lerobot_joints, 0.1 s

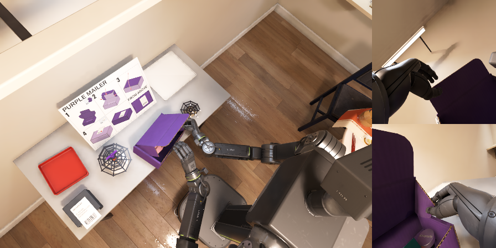R joints 3 8 -36 80 -80 -48 169, 543 -104 114, 88 35 -33, 41 -90 16, 0, tips 16 32 105, 21 45 106, 4 39 103, -10 39 101, -22 40 91. L joints 13 35 -67 110 -98 -54 102, 454 36 265, 95 -18 -25, -19 28 -94, 20, tips 12 -23 104, 18 -56 105, 3 -56 105, -10 -56 102, -24 -57 92. Torso joints 878. Base. Camera 383 293 1194, 11 -35 -93, -76 -64 15
{"right_j1.pos": 3.2, "right_j2.pos": 7.6, "right_j3.pos": -35.5, "right_j4.pos": 79.5, "right_j5.pos": -79.9, "right_j6.pos": -48.2, "right_j7.pos": 168.7, "right_grip.pos": 0, "right_thumb_x.pos": 16.4, "right_thumb_y.pos": 32.2, "right_thumb_z.pos": 104.8, "right_index_x.pos": 20.5, "right_index_y.pos": 45.1, "right_index_z.pos": 105.9, "right_middle_x.pos": 4.2, "right_middle_y.pos": 39.2, "right_middle_z.pos": 102.6, "right_ring_x.pos": -9.8, "right_ring_y.pos": 39.0, "right_ring_z.pos": 100.6, "right_little_x.pos": -22.4, "right_little_y.pos": 40.2, "right_little_z.pos": 91.4, "left_j1.pos": 13.4, "left_j2.pos": 34.5, "left_j3.pos": -67.2, "left_j4.pos": 110.3, "left_j5.pos": -97.6, "left_j6.pos": -53.7, "left_j7.pos": 101.8, "left_grip.pos": 25, "left_thumb_x.pos": 12.4, "left_thumb_y.pos": -23.3, "left_thumb_z.pos": 104.1, "left_index_x.pos": 17.7, "left_index_y.pos": -56.0, "left_index_z.pos": 105.0, "left_middle_x.pos": 3.4, "left_middle_y.pos": -55.7, "left_middle_z.pos": 104.6, "left_ring_x.pos": -10.5, "left_ring_y.pos": -56.3, "left_ring_z.pos": 101.8, "left_little_x.pos": -23.6, "left_little_y.pos": -57.1, "left_little_z.pos": 91.8, "t1.pos": 878.4, "forward.pos": 0.0, "left.pos": 0.0, "turn_left.pos": 0.0}

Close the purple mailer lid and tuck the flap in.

{"right_j1.pos": 3.5, "right_j2.pos": 7.2, "right_j3.pos": -35.8, "right_j4.pos": 78.8, "right_j5.pos": -80.4, "right_j6.pos": -48.4, "right_j7.pos": 168.9, "right_grip.pos": 0, "right_thumb_x.pos": 6.9, "right_thumb_y.pos": 51.7, "right_thumb_z.pos": 95.9, "right_index_x.pos": 16.8, "right_index_y.pos": 32.7, "right_index_z.pos": 100.4, "right_middle_x.pos": 4.2, "right_middle_y.pos": 37.7, "right_middle_z.pos": 102.1, "right_ring_x.pos": -9.9, "right_ring_y.pos": 39.1, "right_ring_z.pos": 100.6, "right_little_x.pos": -22.5, "right_little_y.pos": 40.1, "right_little_z.pos": 91.4, "left_j1.pos": 12.7, "left_j2.pos": 35.2, "left_j3.pos": -67.4, "left_j4.pos": 111.2, "left_j5.pos": -98.2, "left_j6.pos": -54.3, "left_j7.pos": 101.8, "left_grip.pos": 24, "left_thumb_x.pos": 11.7, "left_thumb_y.pos": -23.5, "left_thumb_z.pos": 104.1, "left_index_x.pos": 17.6, "left_index_y.pos": -55.8, "left_index_z.pos": 104.9, "left_middle_x.pos": 4.2, "left_middle_y.pos": -55.6, "left_middle_z.pos": 104.6, "left_ring_x.pos": -10.5, "left_ring_y.pos": -55.6, "left_ring_z.pos": 102.1, "left_little_x.pos": -23.5, "left_little_y.pos": -56.9, "left_little_z.pos": 91.7, "t1.pos": 878.3, "forward.pos": 0.2, "left.pos": -0.1, "turn_left.pos": 0.0}
